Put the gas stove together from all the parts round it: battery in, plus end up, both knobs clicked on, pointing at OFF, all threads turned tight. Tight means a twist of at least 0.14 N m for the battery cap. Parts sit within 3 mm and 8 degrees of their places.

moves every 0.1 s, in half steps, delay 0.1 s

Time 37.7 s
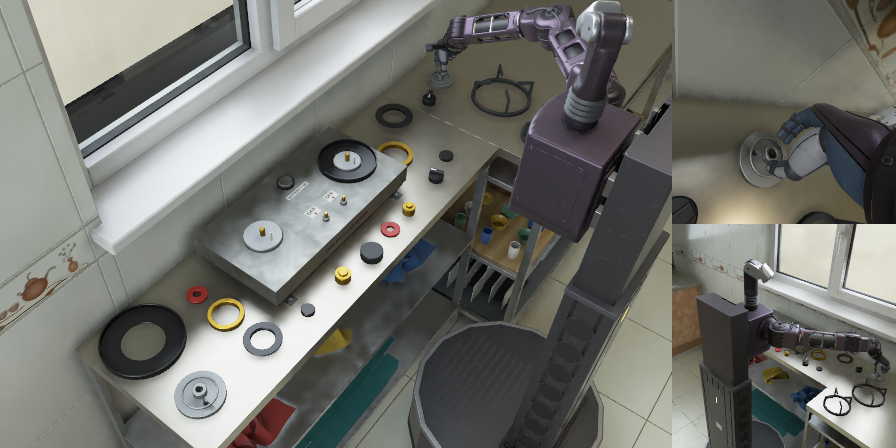C547 R577799673500600500491500600032t512517604i520561605m506561606r492534556l482533550e630728612

R500502497
R499508496
R499514496
R500518497
R500516497
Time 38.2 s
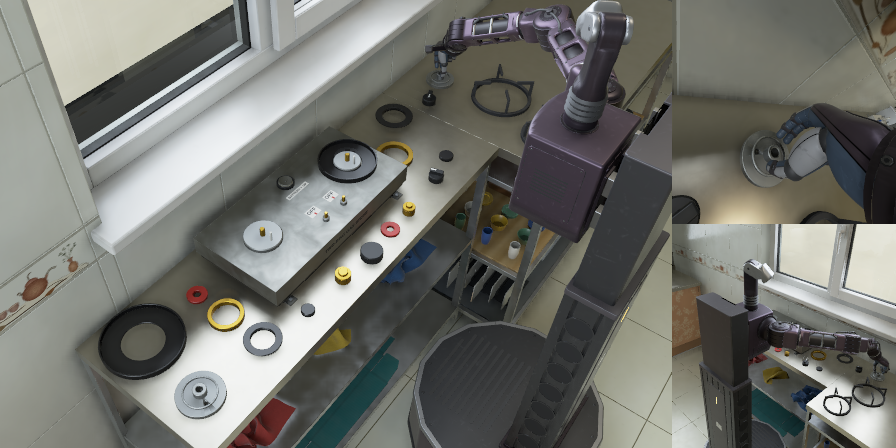C547 R577801673500600500491500600032t512517604i520561605m506561606r492534556l482533550e629729612

R500514497
R500508497
hold
hold
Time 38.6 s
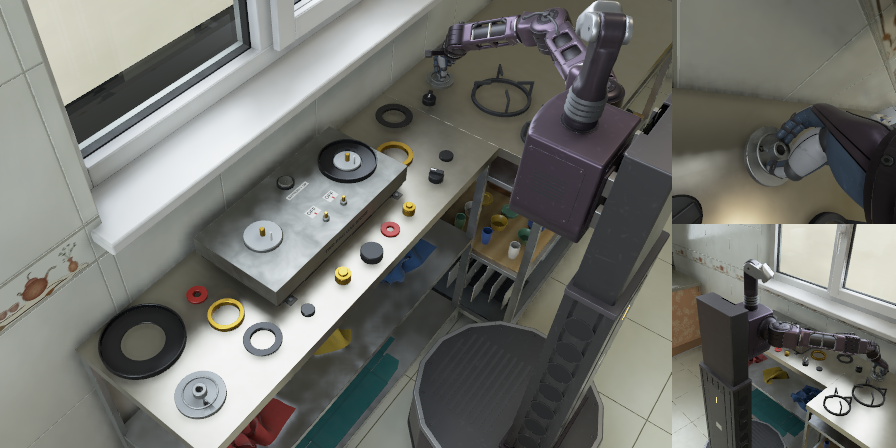C547 R577803673500600500491500600031t512517604i520561605m506561606r492534556l482533550e629730611

hold
Rt500505500i500496500m500494500
hold
Rt500505500m500494500
Rt500504500i500496500m500494499
Rt500504500i500496500m500494500
